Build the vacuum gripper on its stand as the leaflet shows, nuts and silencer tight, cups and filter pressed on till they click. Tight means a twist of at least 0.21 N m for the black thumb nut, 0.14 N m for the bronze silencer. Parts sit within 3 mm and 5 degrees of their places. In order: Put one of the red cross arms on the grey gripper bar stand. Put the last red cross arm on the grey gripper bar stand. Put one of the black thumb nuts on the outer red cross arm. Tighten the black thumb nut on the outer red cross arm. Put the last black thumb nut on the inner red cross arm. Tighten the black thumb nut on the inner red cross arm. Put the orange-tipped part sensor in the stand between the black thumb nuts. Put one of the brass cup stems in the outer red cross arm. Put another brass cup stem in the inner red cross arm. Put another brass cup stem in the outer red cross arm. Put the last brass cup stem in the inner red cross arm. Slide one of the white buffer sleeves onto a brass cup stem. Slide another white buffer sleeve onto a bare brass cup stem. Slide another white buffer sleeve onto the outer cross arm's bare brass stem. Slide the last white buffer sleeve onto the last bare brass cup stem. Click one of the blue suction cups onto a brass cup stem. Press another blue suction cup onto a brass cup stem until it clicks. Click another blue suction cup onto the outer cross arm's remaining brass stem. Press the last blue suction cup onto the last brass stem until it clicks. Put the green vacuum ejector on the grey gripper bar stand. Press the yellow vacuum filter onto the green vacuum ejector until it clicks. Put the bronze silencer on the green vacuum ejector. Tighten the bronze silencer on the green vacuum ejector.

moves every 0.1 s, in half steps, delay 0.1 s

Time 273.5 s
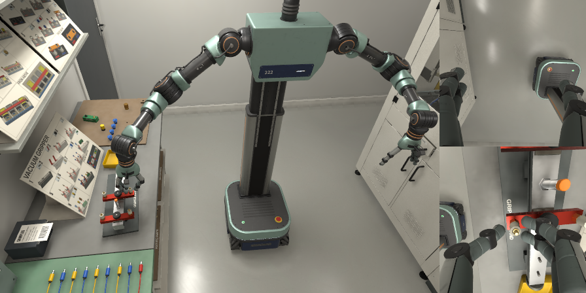C541 R413737451492600498403491479022t500480645i512519647m488519646e450663523 L706729486500600500400500490126t500575645i512426647m488426647e704655564

R504468505500498500500t500494500i500506500m500506500
R513446510500494500500
R535454520500490497500
R553474525500490497500
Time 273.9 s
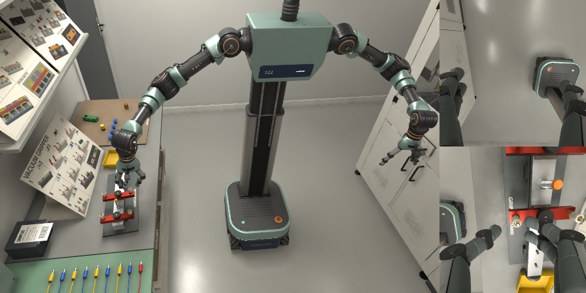C541 R416729453492600498404492475033t500475645i512525647m488525646e445657529 L706729486500600500400500490126t500575645i512426647m488426647e704655564

R540490519500494497500t500499500
R515496508
hold
hold
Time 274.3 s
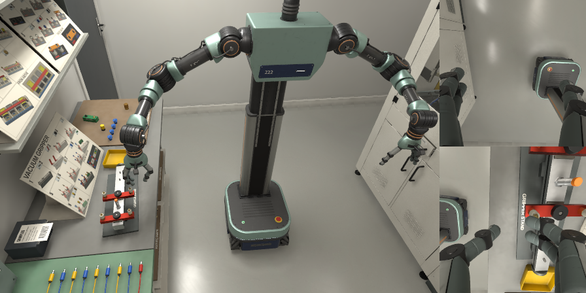C541 R422728455493600498404493472034t500474645i512525647m488525646e443654532 L706729486500600500400500490126t500575645i512426647m488426647e704655564

hold
hold
hold
R500498506
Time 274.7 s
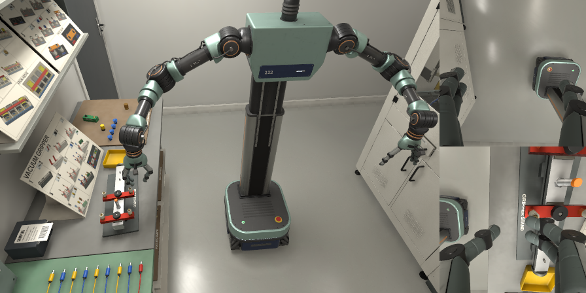C541 R421728455493600498404493472034t500474645i512525647m488525646e443654532 L706729486500600500400500490126t500575645i512426647m488426647e704655564

hold
hold
hold
B500499497
B500496487
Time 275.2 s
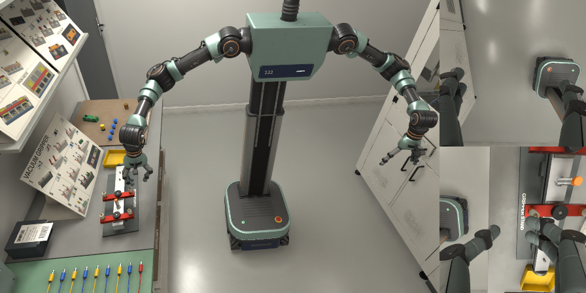C541 R420728456493600498404493473034t500474645i512525647m488525646e442653533 L705729485500600500400500491126t500575645i512426647m488426647e704655563

B500491474
B500486460
B500481449
B500478439
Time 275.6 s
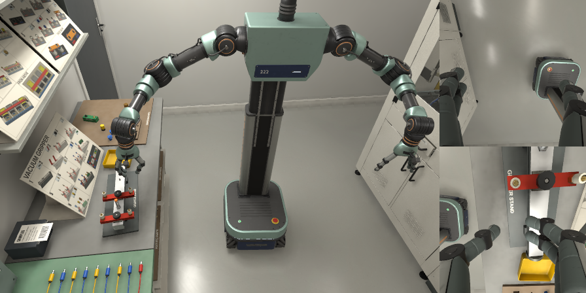C541 R401728476493600499401493485034t500474645i512525647m488525646e434653547 L687729468500600500400500504126t500575645i512426647m488426647e697655548

B500476432
B500475427
B500473424
B499474426
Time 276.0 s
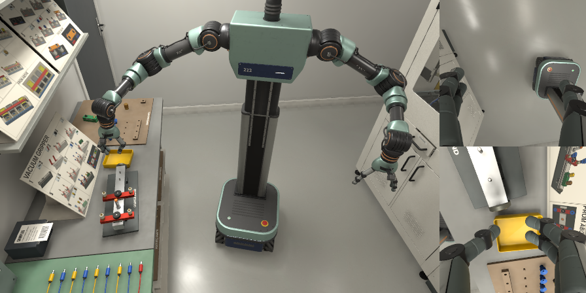C541 R374728515493600500401493507034t500474645i512525647m488525646e422653576 L651729445500600500403500526126t500575645i512426647m488426647e680655522

B499476429
B500479438
B500481445
B500485458
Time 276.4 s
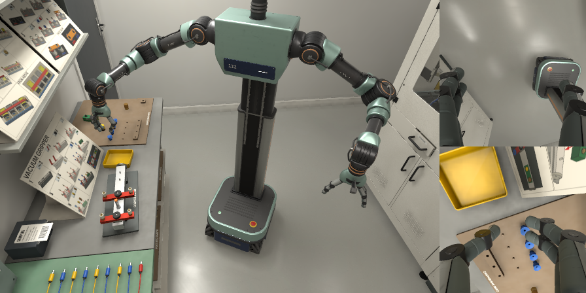C541 R358729550493600501403493525034t500474645i512525647m488525646e417653603 L619729432500600500409500542126t500575645i512426647m488426647e660655502

B500490469
B500495484
hold
hold
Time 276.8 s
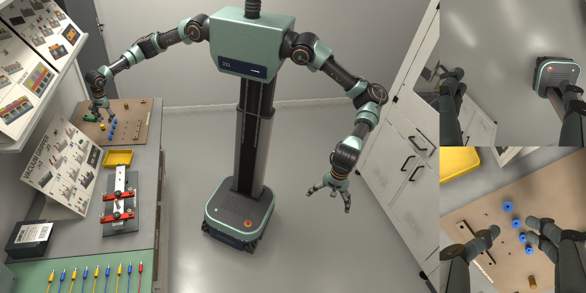C541 R356729559493600502404493529034t500474645i512525647m488525646e416653612 L611729430500600500411500546126t500575645i512426647m488426647e653655496

hold
hold
hold
R500502503
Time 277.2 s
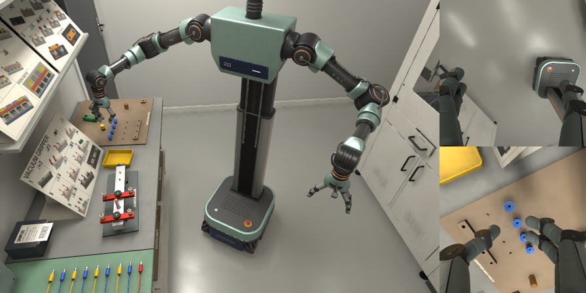C541 R356728559493600502404493529034t500474645i512525647m488525646e416653612 L612729430500600500411500546126t500575645i512426647m488426647e653655496

R500518497
R500538494
R502564493
R500580494
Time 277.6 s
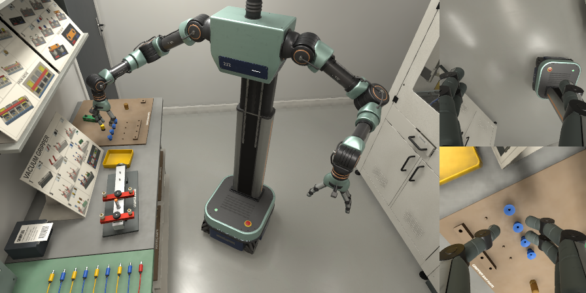C541 R356737558494600502404493529034t500474645i512525647m488525646e419661607 L612729430500600500411500546126t500575645i512426647m488426647e653655496

R500572497
R500552500
R501526502501500502500
hold
